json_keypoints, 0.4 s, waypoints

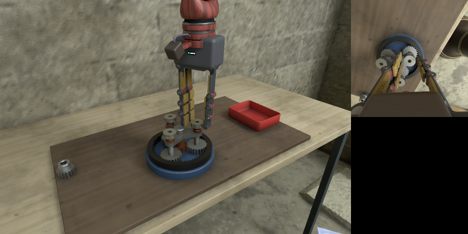R 530 -123 123, 1 0 -100, -99 11 -1, 37. Base. Camera 349 308 367, 43 -78 -46, -88 -47 -3
{"arm": {"points": [528.7, -122.5, 243.1, 558.1, -126.0, 123.3, 501.1, -119.8, 122.8]}, "base": [0.0, 0.0, 0.000]}

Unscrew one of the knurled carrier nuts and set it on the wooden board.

{"arm": {"points": [529.1, -123.0, 243.2, 546.2, -138.6, 123.4, 513.8, -108.2, 123.0]}}
